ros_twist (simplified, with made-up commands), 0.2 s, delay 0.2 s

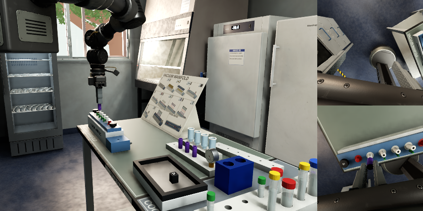R 529 -69 151, 0 0 -100, -74 -67 0, 16. L 503 384 452, 0 0 -100, 0 -100 0, 110. Base. Camera -502 -669 362, 94 28 -20, 29 -96 0

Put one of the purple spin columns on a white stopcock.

right_twist: {linear: {x: 0.000, y: -0.001, z: -0.007}, angular: {x: 0.00, y: 0.00, z: 0.00}}
right_gripper: {position: 0.014}
left_twist: {linear: {x: 0.000, y: 0.000, z: 0.000}, angular: {x: 0.00, y: 0.00, z: 0.00}}
left_gripper: {position: 0.110}
cmd_vel: {linear: {x: 0.000, y: 0.000}, angular: {z: 0.00}}
